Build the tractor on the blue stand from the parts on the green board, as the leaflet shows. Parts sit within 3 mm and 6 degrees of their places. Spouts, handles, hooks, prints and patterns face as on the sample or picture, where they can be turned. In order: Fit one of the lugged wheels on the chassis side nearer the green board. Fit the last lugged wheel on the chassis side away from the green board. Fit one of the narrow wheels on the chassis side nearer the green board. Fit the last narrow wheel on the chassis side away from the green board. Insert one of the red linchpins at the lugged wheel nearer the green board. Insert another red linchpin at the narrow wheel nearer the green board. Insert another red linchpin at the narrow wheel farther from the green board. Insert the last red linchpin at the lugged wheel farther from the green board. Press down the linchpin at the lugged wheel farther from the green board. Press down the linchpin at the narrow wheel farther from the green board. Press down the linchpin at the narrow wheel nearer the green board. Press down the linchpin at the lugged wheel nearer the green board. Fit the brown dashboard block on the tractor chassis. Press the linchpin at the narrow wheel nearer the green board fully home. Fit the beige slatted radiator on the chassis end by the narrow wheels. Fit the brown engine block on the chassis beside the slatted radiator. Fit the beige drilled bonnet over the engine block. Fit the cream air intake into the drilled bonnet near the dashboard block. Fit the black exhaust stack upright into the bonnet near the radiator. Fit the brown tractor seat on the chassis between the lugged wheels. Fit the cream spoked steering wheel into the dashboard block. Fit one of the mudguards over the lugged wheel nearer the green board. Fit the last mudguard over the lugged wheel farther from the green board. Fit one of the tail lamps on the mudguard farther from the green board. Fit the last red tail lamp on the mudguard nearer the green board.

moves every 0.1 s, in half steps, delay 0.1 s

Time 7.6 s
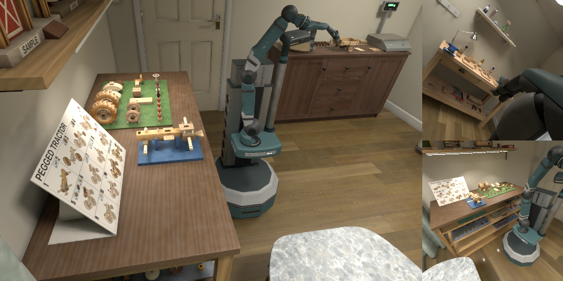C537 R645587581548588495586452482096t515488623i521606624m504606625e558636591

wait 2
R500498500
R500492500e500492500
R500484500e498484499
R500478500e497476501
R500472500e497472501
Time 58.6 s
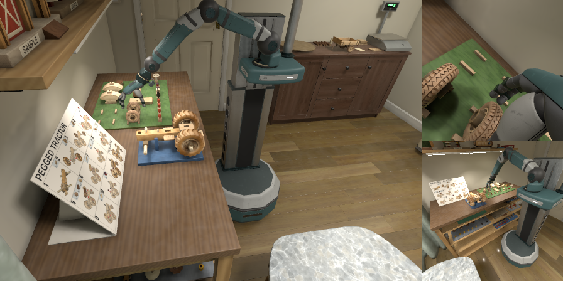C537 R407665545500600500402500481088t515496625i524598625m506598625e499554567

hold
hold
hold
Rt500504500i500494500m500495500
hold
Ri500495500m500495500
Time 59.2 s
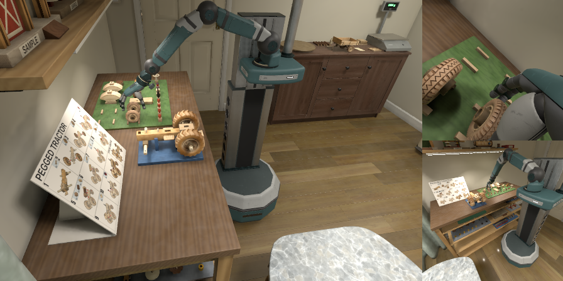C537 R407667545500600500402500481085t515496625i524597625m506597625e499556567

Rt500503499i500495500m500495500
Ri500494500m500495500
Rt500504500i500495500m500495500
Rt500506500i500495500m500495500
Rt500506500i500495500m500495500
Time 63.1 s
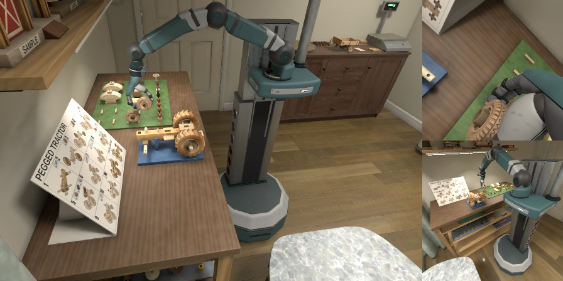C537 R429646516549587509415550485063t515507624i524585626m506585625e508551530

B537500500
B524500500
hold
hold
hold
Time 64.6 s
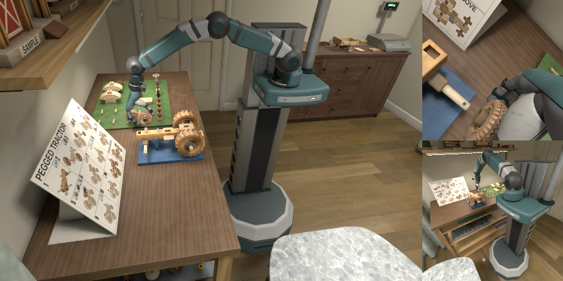C537 R431656500550586509415551485063t515507624i524585626m506585625e508557514

R500532500
R500522500
R500510500
hold
hold
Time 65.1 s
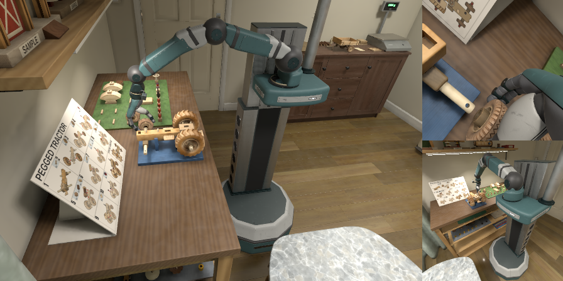C537 R431664500550586509415551486063t515507624i524585626m506585625e506562513

hold
R501500494
R502500488500498500500
R502500483
R504500484
R503500486
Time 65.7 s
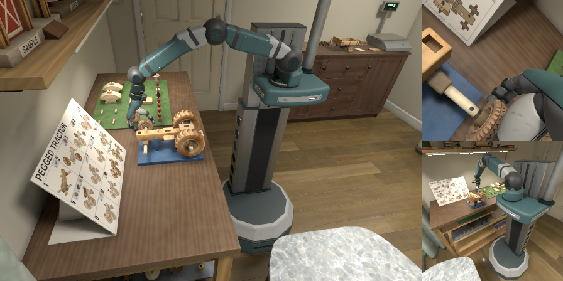C537 R432664498550586509415551485063t515507624i524585626m506585625e507562512

R502498488
R502500492
hold
hold
hold
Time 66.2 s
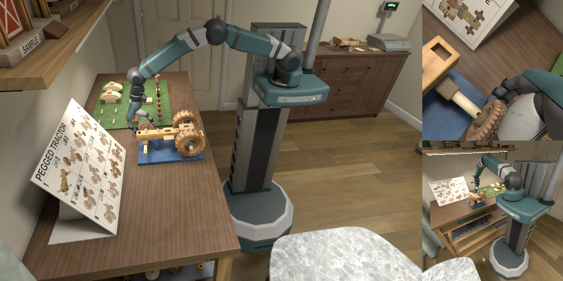C537 R432664495550586509415551485063t515507624i524585626m506585625e507562511

R503500486
R505500473
R506500463
R507500461499500497500
R507500465500500496500
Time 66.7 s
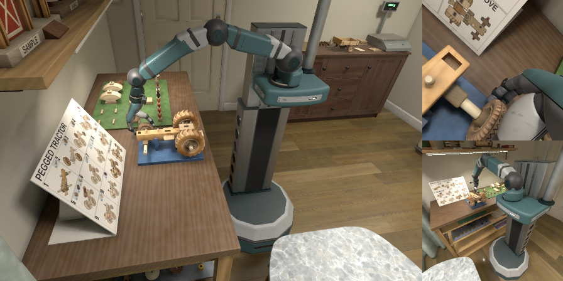C537 R433664491550586509415551485063t515507624i524585626m506585625e507562509

R504500475500500496500
R502500488
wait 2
Rt501513500i500493500m500494500
Rt500504500i500498500m500498500
Rt500499500i500501500m500501500
Rt500497500i500503500m500503500
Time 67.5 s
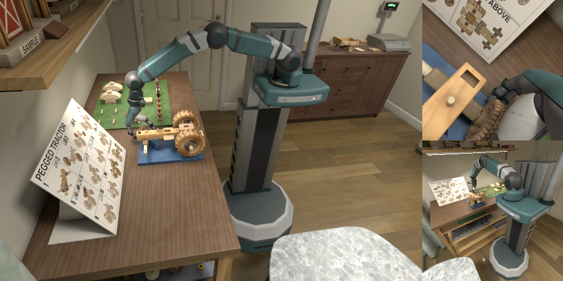C537 R434664485552585509417553485064t515506624i524585626m506585626e507564506

Rt500495500i500505500m500505500
Rt500490500i500511500m500511500
Rt500493500i500509500m500509500
Rt500497500m500505500
R498496499i500501500
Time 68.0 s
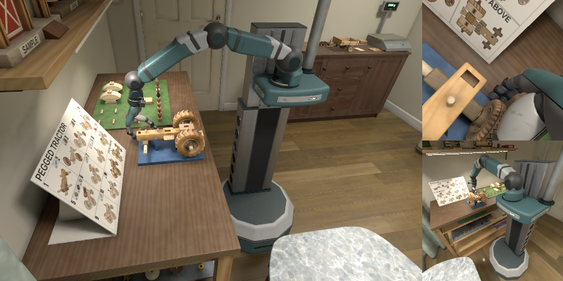C537 R434664485553585509417553485085t515496624i524596626m506596626e507564506

R490480497
R480462496
R471448494
R471444496499500502500
R475456500498500512500
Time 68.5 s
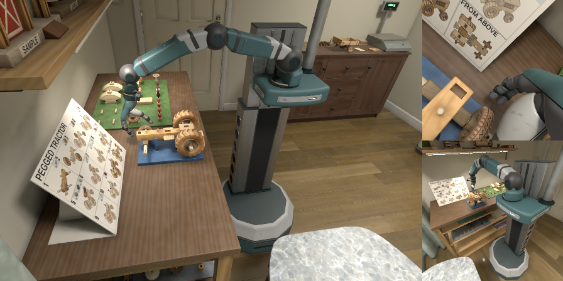C537 R429656484552585509417553485085t515497625i524597626m506596626e507565506

R478472507496500525500
R481484510494500533500
R484492510493498535500
R482498509495498536500
R482498509495500536500
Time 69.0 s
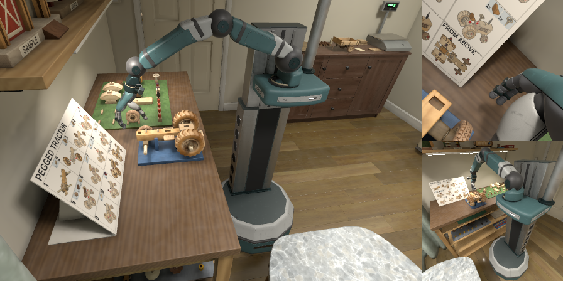C537 R423650486530595505406531482084t515497625i524597626m506596626e511554508

R484498510493500535500
R485500510494500533500
R487500507496500525500
R491500504497500519500
R495500502499500511500
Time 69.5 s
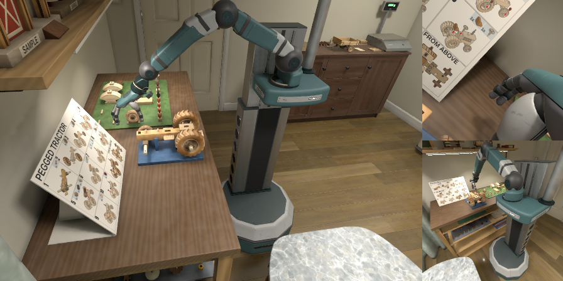C537 R418650488503600500402503482084t515497625i524597626m506596626e514546510

hold
hold
hold
B496500500
B485500500
B469500500
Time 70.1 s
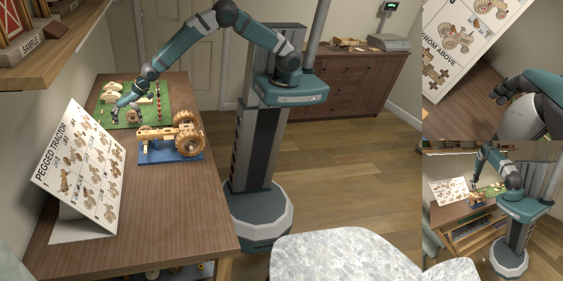C537 R417650488500600500402500482084t515497625i524597626m506596626e515545511

B455500500
B446500500
B443500500
B447500500
B456500500
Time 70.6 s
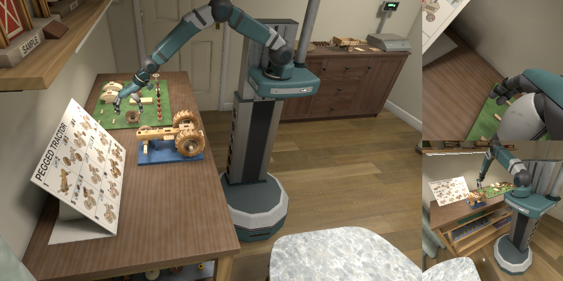C537 R413650511500600500402500482084t515497625i524597626m506596626e510545533

R501500498 B469500500
B484500500
hold
hold
hold
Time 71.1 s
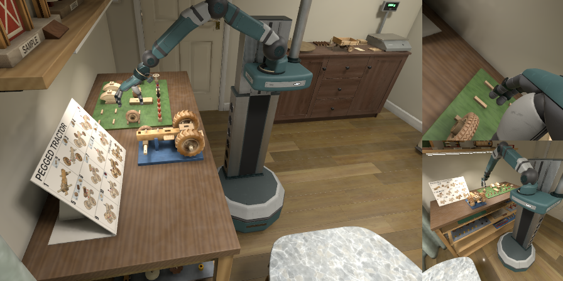C537 R410650525500600500402500482084t515497625i524597626m506596626e508545547

hold
R502514501t500498500i500502500m500502500
R503526499
R501522498
hold
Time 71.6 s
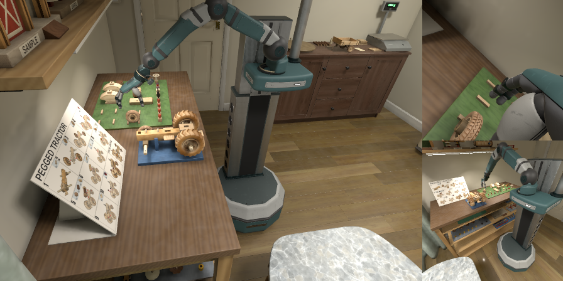C537 R411653525500600500402500482088t515495624i524598626m506598626e507547547

hold
hold
R500520500
R501540498
R503550499500498500500
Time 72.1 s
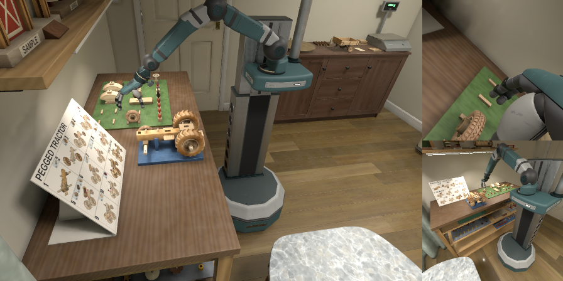C537 R411655525500600500402500481088t515495624i524599626m506598626e506548547

R501546498
R500538500
R500528500
R500514500
hold
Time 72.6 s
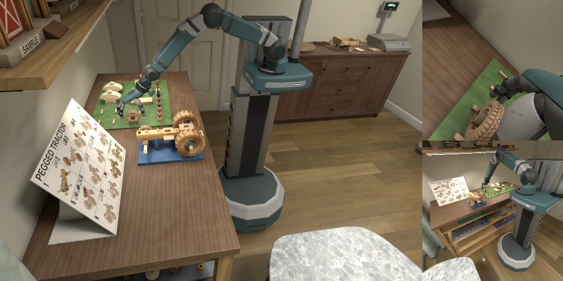C537 R411666524500600500402500481088t515495624i524599626m506598626e503555546

hold
R502500501500500500500t500505500i500496500m500496500
hold
R500500500i500496500m500496500
Rt500504500i500497500m500495500
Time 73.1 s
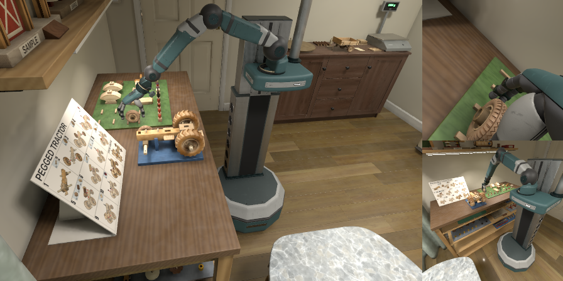C537 R411667524500600500402500481080t515500625i524594626m506594626e503555546

Rt500504500i500497500
Rt500504500i500497500m500495500
Rt500504500i500497500m500495500
Rt500504500i500497500m500495500
Rt500504500i500497500m500495500
Rt500504500i500497500m500500499
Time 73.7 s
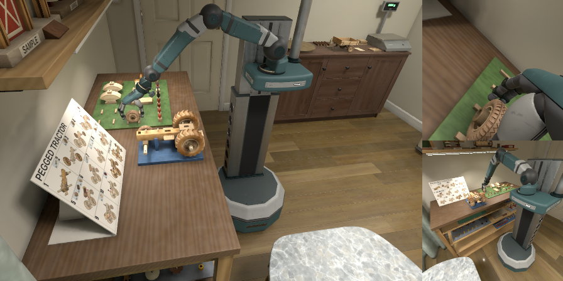C537 R411667524500600500402500481068t515505625i524590626m506587626e503555546

Rt500499500i500497500
Ri500496500
Rt500502500i500501500m500498500
Rt500510500i500498500m500495500
Rt501516499i499495500m500493500
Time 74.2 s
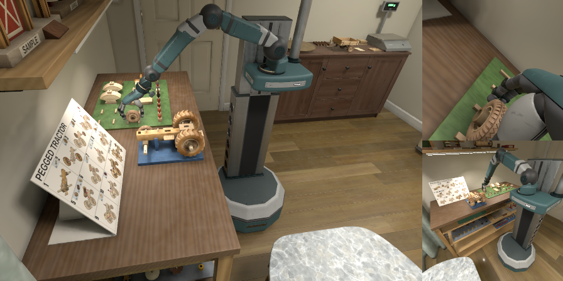C537 R411667524500600500402500481067t515505625i524587626m506587625e503555546

Rt501516499i499492500m500492499
Rt500516499i499491500m500491499
Rm500490499
R500498500
R500486500
R500470500
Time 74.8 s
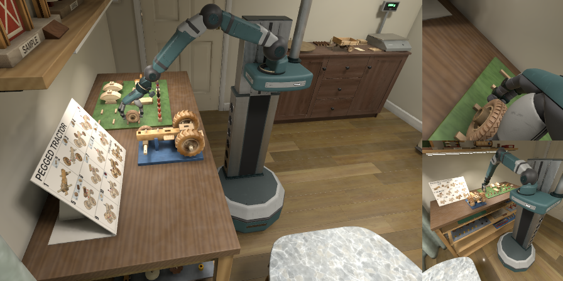C537 R411667524500600500402500481063t515508625i523587626m506586625e503555546

R503454499501500498500
R506444497501500494500
R515440492502500483500
R524442488503500472500
R528446485504500466500
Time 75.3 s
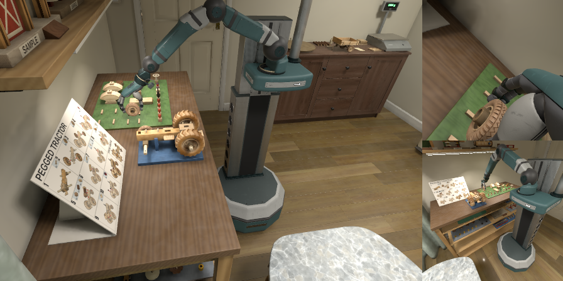C537 R413656524506600501402506481063t515508625i523586626m506586625e506548546

R531452485505500464500
R531456485507500465500
R532458483507500465500
R531458485507500465500
R528462485508500468500
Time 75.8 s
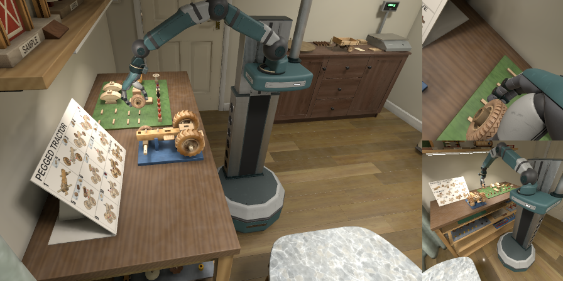C537 R422643520535593506408536482063t515508625i523586626m506586625e508547544

R523470490506500476500
R518480491505500482500
R509488496503500490500
hold
R500500500
